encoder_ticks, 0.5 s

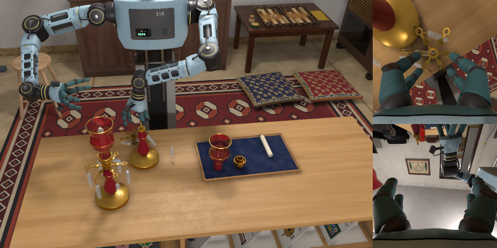R joints 14 84 -45 91 -1 79 -31, 394 -292 287, 12 99 0, -99 12 0, 112, tips 19 -75 125, 19 75 126, -19 75 126, -19 -75 126. L joints 73 5 -105 93 -115 65 -26, 368 -103 97, 10 -18 -98, -53 -84 10, 52, tips 19 34 131, 19 -34 131, -19 -34 131, -19 34 131. Torso joints 733. Base. Camera 1662 13 1118, -78 7 -62, 8 100 1
2211,3001,1540,3079,2035,2946,1698,112,19,-75,125,19,75,126,-19,75,126,-19,-75,126,2880,2099,851,3104,734,2789,1752,52,19,34,131,19,-34,131,-19,-34,131,-19,34,131,733,0,0,2048

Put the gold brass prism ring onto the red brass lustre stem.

2210,3002,1540,3079,2035,2945,1698,112,19,-75,125,19,75,126,-19,75,125,-19,-75,126,2878,2096,851,3106,734,2787,1747,52,19,34,131,19,-34,132,-19,-34,131,-19,34,131,733,2,-2,2057
